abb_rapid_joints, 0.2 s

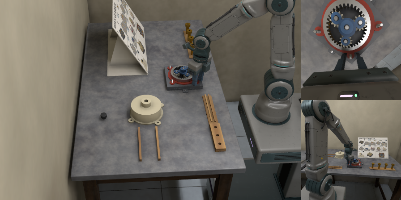R joints 13 4 -11 133 -1 41 22, 372 -137 34, 2 -3 -100, -71 -71 1, 33. Torso joints 410. Base. Camera 657 1277 1161, -4 -75 -66, -100 5 0
MoveAbsJ [12.7,4.3,-10.6,132.5,-0.6,41.4,22.1], vmax, fine, tool0;
g_MoveTo 33.5;
Set_torso [410.0];
Set_base [0.0,0.0,0.0];

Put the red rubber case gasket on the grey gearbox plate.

MoveAbsJ [12.4,1.8,-10.5,130.8,-1.3,45.5,23.0], vmax, fine, tool0;
g_MoveTo 33.7;
